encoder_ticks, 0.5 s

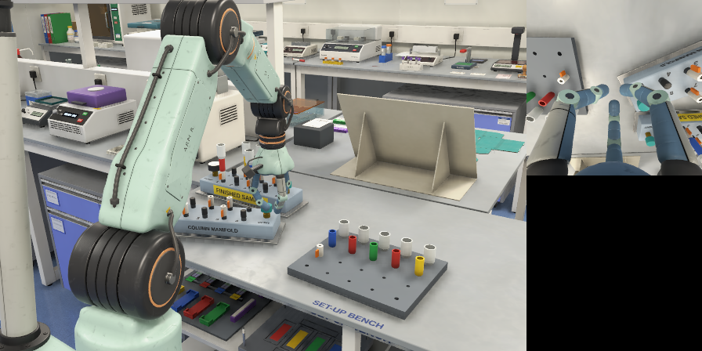R joints -14 26 94 -2 52 -43, 496 129 121, 1 1 -100, 53 85 1, 20, tips 0 -18 146, 16 9 146, -16 9 147. Torso joints 270. Base. Camera -403 -520 635, 74 56 -37, 59 -81 -4
1886,2342,3117,2023,2636,1561,20,0,-18,146,16,9,146,-16,9,147,270,0,0,2048

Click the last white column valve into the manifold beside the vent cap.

2017,2352,3153,2042,2589,1528,19,0,-17,146,16,9,146,-15,9,146,270,0,0,2048
